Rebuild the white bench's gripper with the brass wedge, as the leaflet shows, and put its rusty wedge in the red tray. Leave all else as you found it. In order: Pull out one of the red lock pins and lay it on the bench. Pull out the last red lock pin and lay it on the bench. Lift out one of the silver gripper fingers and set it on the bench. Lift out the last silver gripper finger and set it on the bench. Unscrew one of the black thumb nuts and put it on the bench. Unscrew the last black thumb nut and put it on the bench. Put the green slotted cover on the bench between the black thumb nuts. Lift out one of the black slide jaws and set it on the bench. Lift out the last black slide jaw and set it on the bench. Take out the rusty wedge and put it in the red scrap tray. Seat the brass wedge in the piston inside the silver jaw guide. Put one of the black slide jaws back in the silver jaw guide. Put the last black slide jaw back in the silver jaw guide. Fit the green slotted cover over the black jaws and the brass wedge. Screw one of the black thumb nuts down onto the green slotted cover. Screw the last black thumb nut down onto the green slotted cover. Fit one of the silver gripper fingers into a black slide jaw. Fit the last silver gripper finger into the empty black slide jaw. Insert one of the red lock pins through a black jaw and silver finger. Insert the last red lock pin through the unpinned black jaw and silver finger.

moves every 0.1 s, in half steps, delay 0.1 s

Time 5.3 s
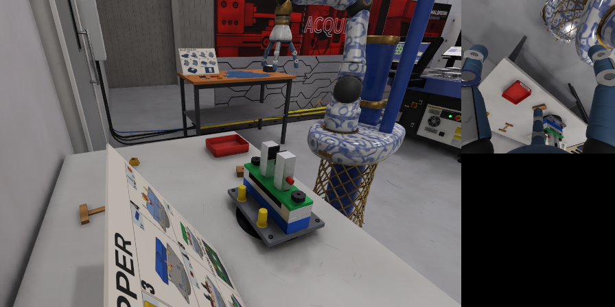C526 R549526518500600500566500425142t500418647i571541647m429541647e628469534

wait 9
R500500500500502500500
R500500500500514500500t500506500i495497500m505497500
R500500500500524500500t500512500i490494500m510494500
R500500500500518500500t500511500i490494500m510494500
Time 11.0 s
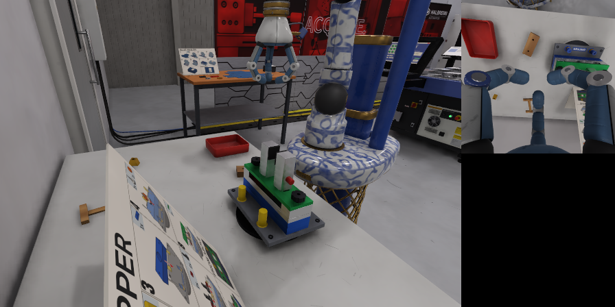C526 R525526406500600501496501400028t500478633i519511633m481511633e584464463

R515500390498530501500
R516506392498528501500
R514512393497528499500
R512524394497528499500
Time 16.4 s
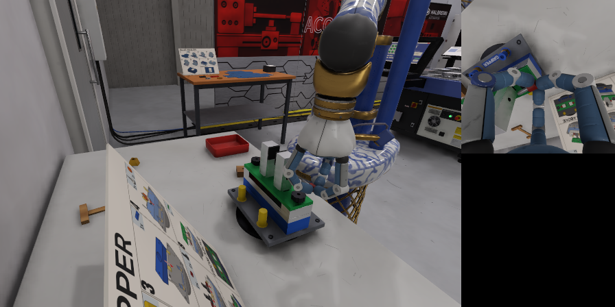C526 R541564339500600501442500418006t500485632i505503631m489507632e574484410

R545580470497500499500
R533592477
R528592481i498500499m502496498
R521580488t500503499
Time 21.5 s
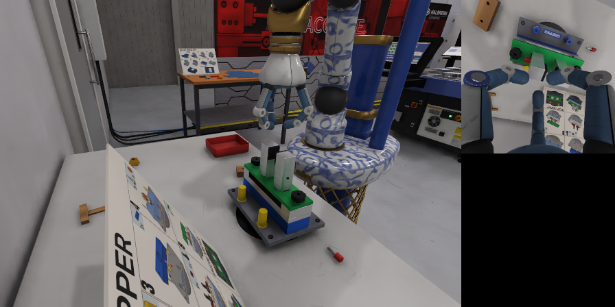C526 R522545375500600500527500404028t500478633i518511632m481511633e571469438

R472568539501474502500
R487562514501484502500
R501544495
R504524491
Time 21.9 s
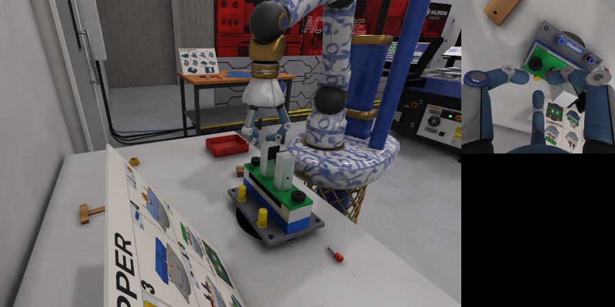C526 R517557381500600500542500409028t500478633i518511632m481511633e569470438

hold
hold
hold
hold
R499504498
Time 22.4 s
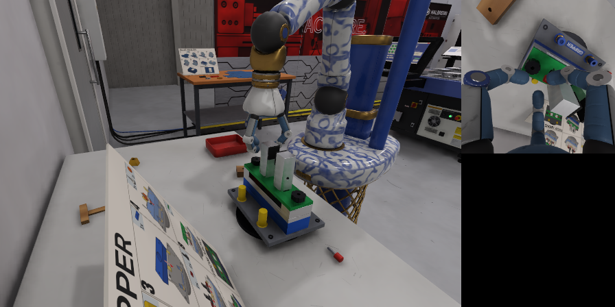C526 R518560380500600500542500409028t500478633i518511632m481511633e569470437

R500508496
R502518492
R503524489
R504524491
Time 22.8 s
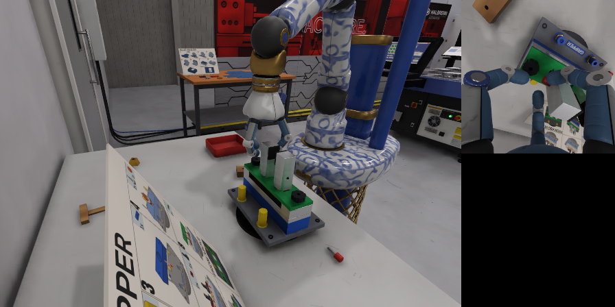C526 R518563379500600500542500409028t500478633i518511632m481511633e568471436

R504520491
R504512495
hold
Ri501500501
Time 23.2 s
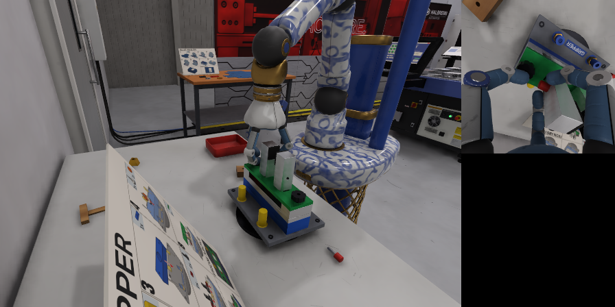C526 R518567378500600500542500409028t500478633i518511632m481511633e567472434

Rt500504500i498499501m503498500
Rt500506500i496498501m505497500
Ri495497500
Rt500504499i495497499m505497499
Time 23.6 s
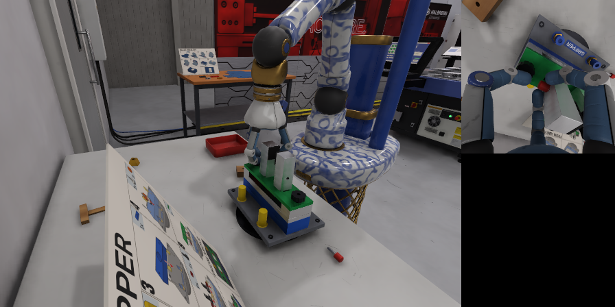C526 R518566378500600500542500409021t500482633i516509633m484509633e567472434

Rt500504499i495497499m505497499
Rt500504500i495497500m505498500
Rt500503500i499500500m500501500
Rt500504500i500501499
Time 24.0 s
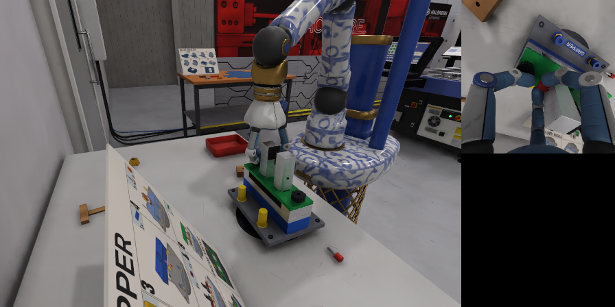C526 R518566378500600500542500409011t500487632i512506634m487507633e568472434

Rt500504500m500501499
Rt500504500
Rt500504500
Rt500505500
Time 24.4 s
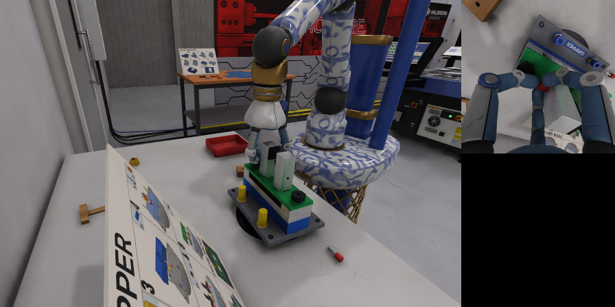C526 R518566378500600500542500409010t500491632i513507633m486507633e567472434

Rt500500499m502499499
Rt500500499i496498498m504498498
hold
Rt500502499i496498498m504498498
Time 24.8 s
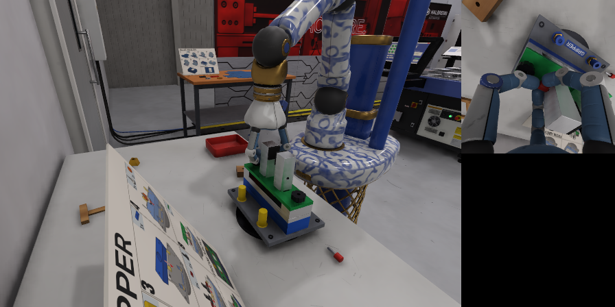C526 R518566378500600500542500409008t500493632i513507632m487507632e567472434

hold
Rt500501499
Rm504499498
R498500501
R495500512
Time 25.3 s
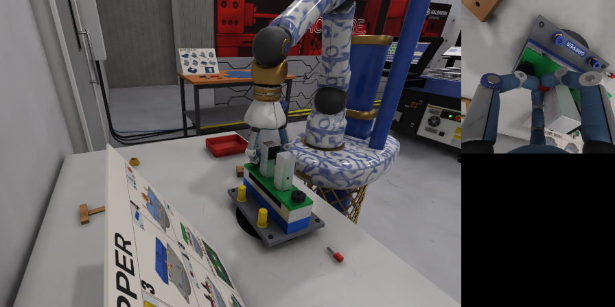C526 R518566378500600500542500409007t500494631i512506632m488506632e567472434

R490500522i496499498
R487498530
R483496531
R474488531
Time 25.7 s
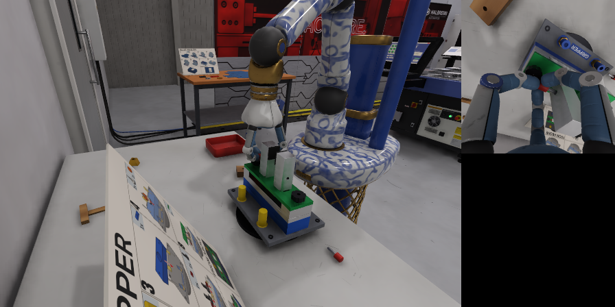C526 R517567381500600500542500409007t500494631i512506632m488506632e567471436

R461480529t500501500
R441484538e486506499
R426496547
R422518549
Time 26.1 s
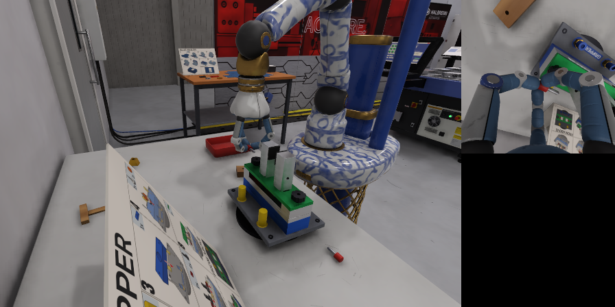C526 R508564388500600500542500409007t500494632i512506632m488506632e566471437

R427538546
R441562538
R450576533
R457584529
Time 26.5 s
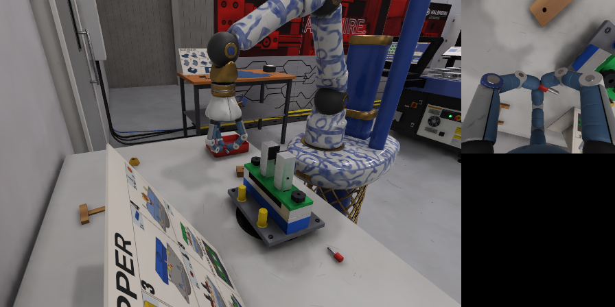C526 R493571398501600500542500409006t500494632i512506632m488506632e557475435

R462584526
R473574518
R484560512
R493544504
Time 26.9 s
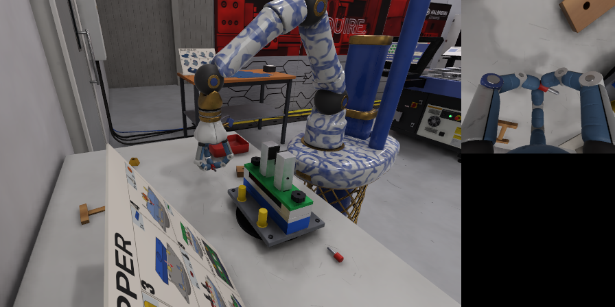C526 R485588403501600500542500409006t500494632i512506632m488506632e547482432

R498532501
R502522499
R502516499
hold
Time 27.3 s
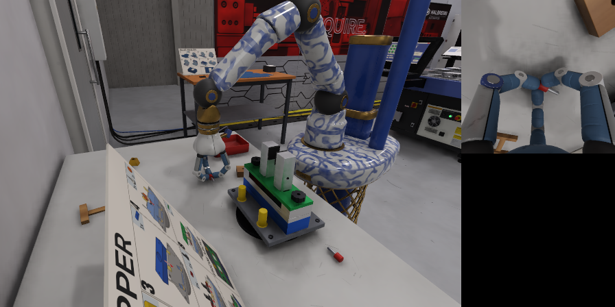C526 R484596404500600500542500409006t500494632i512506632m488506632e544485430

hold
hold
Ri497499499m503499499
Ri499500500m501500500
Rt500499500i501500500m499500500
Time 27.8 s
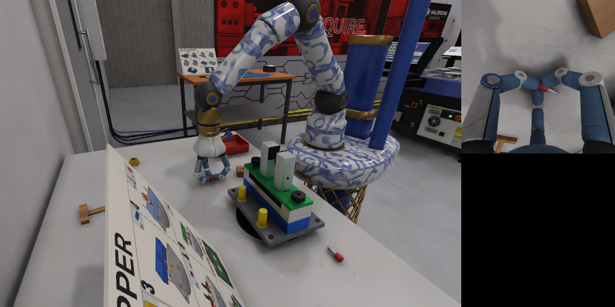C526 R484597403500600500542500409007t500494632i512506632m488506633e543485430

Rt500498500i501501500m499501500
Rt500497500i502501499m498501499
Rt500497500
Rt500493500i505503500m495503500
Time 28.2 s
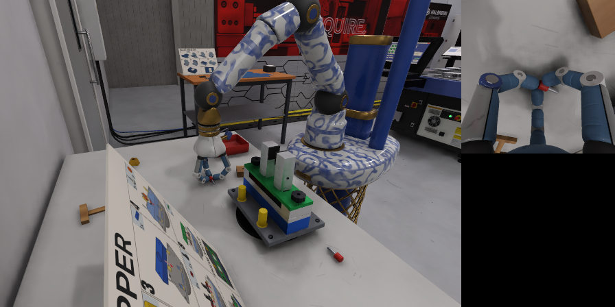C526 R484597403500600500542500409010t500492632i514507632m486507633e543485430

Rt500488500i507505500m493505500
Rt500489501i505504501m495504501
Ri501501501m499502501
Rm501500500
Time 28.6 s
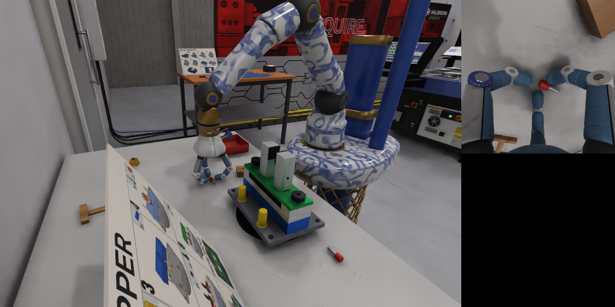C526 R484597403500600500542500409027t500481632i520511632m480511632e543485430

hold
R500498500
R500492500
R500484500
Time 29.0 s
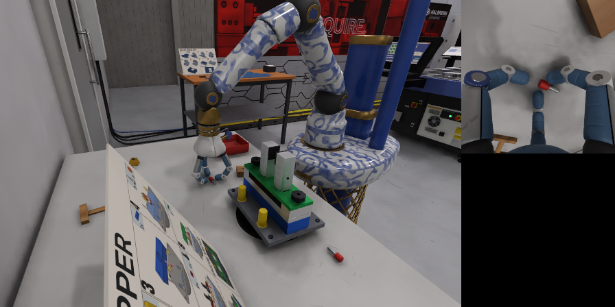C526 R484597403500600500542500409028t500478633i519511633m481511633e543485430

R501474502
R500468500
R500462500
R500458500
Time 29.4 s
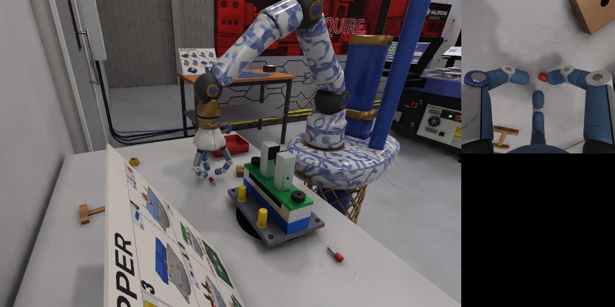C526 R484591403500600500542500409028t500478633i519511633m481511632e545483431

R498462501
R498472501
R500484500
hold
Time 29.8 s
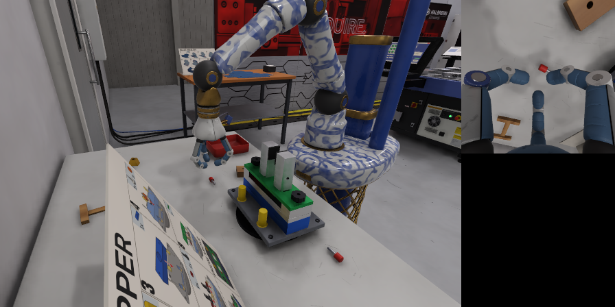C526 R484584404500600500542500409028t500478633i519511633m481511632e548481433

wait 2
Rt500498502i502502502m498501502
Rt500485510i513508510m487507510
Rt500465516i532519516m468518516
Rt500449511i545525511m455526512
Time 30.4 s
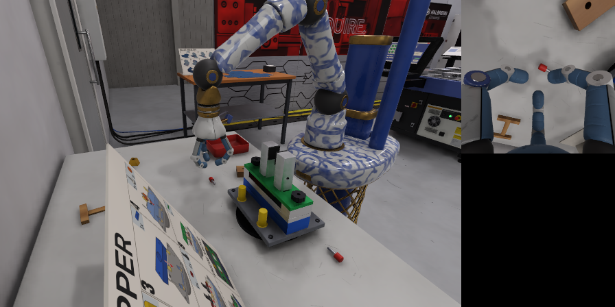C526 R484584404500600500542500409045t500469640i526515640m474515639e548480433

Rt500458503i539522502m461523503
Rt500475497i523513497
Rt500490498
hold
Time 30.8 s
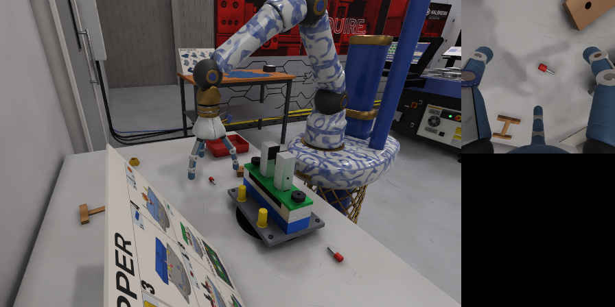C526 R484584404500600500542500409142t500420647i569540647m431540647e548480433

hold
hold
R506482494t500509500i495497500m505497500
R514462488t500513500i490494500m510494500
R520446482t500511500i489494500m510494500e531482501
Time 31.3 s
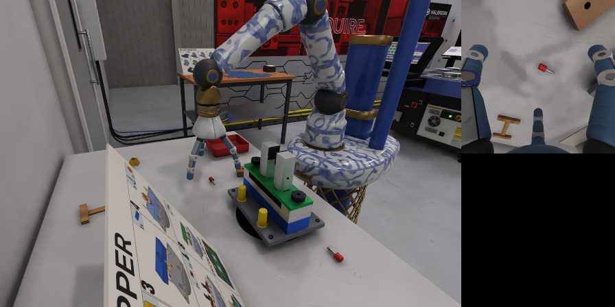C526 R485583403500600500542500409142t500420647i569540647m430540647e549480434

R521440481t500508500i490494500m510494500
R524436477t500506500i490494500m510494500
R524436477t500505500i490494500m510494500
R524436477t500505500i490494500m510494500
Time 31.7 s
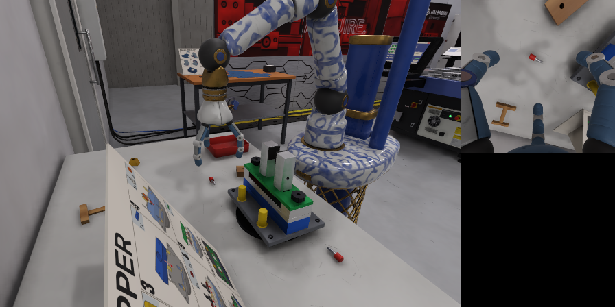C526 R490569399499600500542500409111t500435647i554531647m446531647e557475435

R522438478t500506500i490494500m510494500
R523438480t500508500i490494500m510494500
R525438476t500509500i490494500m510494500
R527440475t500509500i490494500m510494500
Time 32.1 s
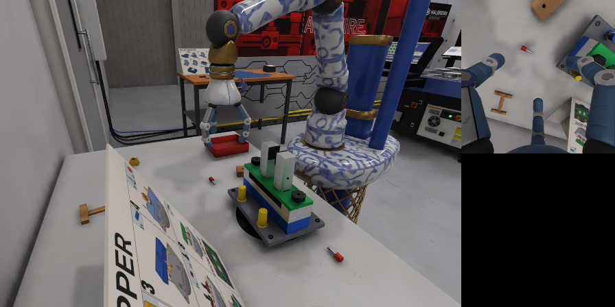C526 R494557395499600500542500409090t500441647i544525647m456525647e561473437

R530442471t500509500i489494500m510494500
R537452467t500508500i490494500m511494500
R543464462t500511500i495498500m505497500
R547480457t500512500i496498500m504498500
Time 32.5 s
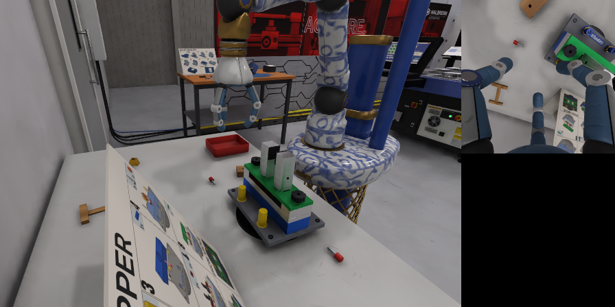C526 R502544388499600500542500409061t500454647i530517647m470517647e566471438

R549494453t500513500m502499500
R553500451t500505499i492495498m509495498
R553502451t500502500i499500500m501499500
R554502453t500502500
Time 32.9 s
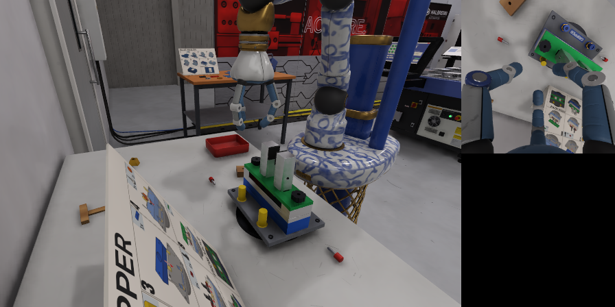C526 R513543378499600500542500409045t500466647i525514646m475514646e569471436

R550506455
R537516467
R520524482i501500500
R508516493
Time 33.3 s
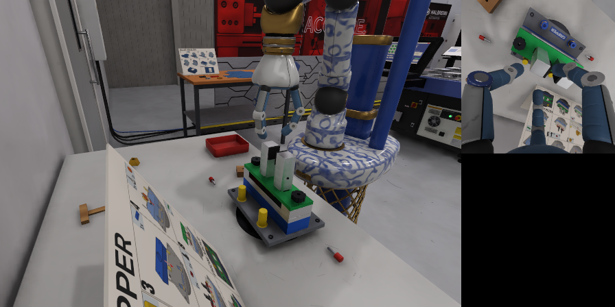C526 R521544370499600500542500409047t500468647i527516647m473515647e570471434

R502504496
R500500500
hold
hold
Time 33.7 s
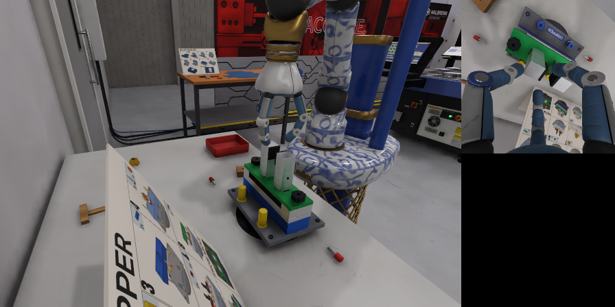C526 R523547369500600500542500409047t500468647i527516647m473515647e570471434

R500508500
R497520499
R497530499
R498532501
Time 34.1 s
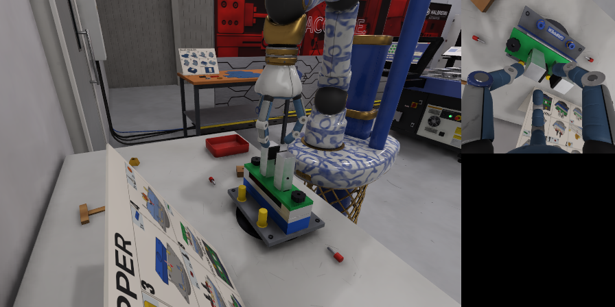C526 R522549369500600500542500409047t500468647i527516647m473515647e570472433

R500536500
R500538500
R500534500
R501524502
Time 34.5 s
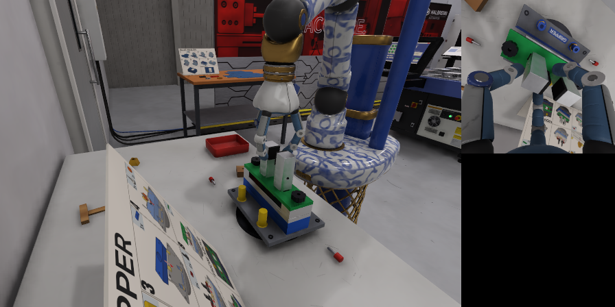C526 R522556369500600500542500409047t500468647i527516647m473515647e569472432

R501512502
hold
hold
Rt500504500i497499500m503499500
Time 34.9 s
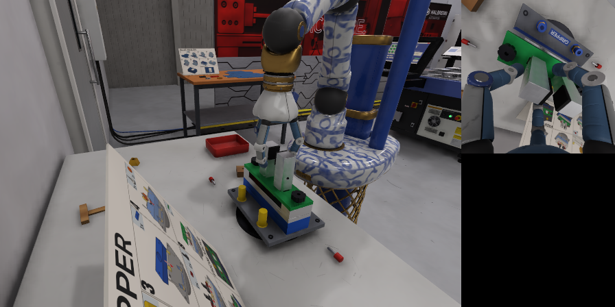C526 R522560369500600500542500409047t500468647i527516647m473515647e569473431

Rt500506500i496497500m505498500
Rt500506500i496497500m505497500
Rt500506500i496497500m505497500
Rt500501500i495498500m505497500
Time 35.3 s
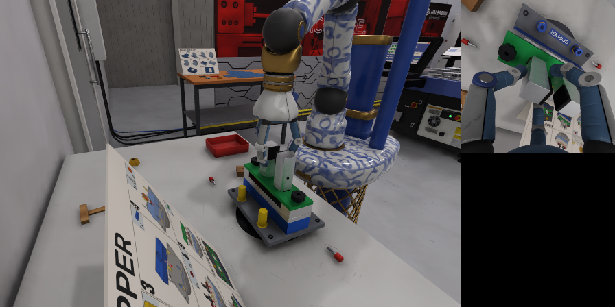C526 R522560369500600500542500409037t500474647i524513647m477513647e569473431

Ri495498500m505497500
Ri495498500m501500500
Rt500504499i498499499m503499499
Rt500508498i495497498m507497497
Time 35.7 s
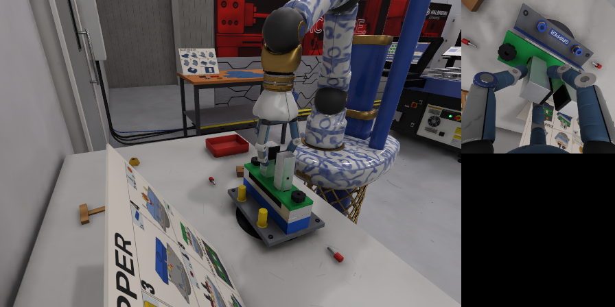C526 R522559369500600500542500409033t500474647i520511647m479512647e569473431

Ri495497497m508496496
Rt500506498i494497497
Rt500505498
hold
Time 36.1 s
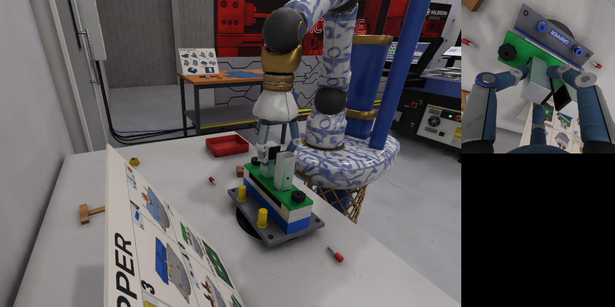C526 R522560369500600500542500409030t500476647i520511646m480511647e569473431

Rm506496498
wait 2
R500486500
R500474500
R500464500
R499460498
